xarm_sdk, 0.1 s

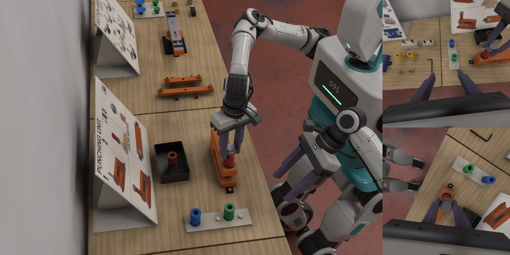R 495 13 143, 0 0 -100, 99 15 0, 39. L 432 221 193, 53 -8 -85, -15 -99 0, 71. Base. Camera 958 847 1146, -27 -67 -69, -93 36 1
right.set_servo_cartesian([494.7, 12.5, 143.3, -179.9, 0.0, 98.9])
right.set_gripper_position(256)
left.set_servo_cartesian([432.3, 220.6, 192.6, 179.8, -32.2, -8.5])
left.set_gripper_position(472)
base.move(0.0, 0.0, 0.0)

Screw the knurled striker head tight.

right.set_servo_cartesian([494.8, 12.6, 143.6, -179.9, 0.0, 96.4])
right.set_gripper_position(356)
left.set_servo_cartesian([432.3, 220.3, 192.4, 179.8, -32.2, -8.5])
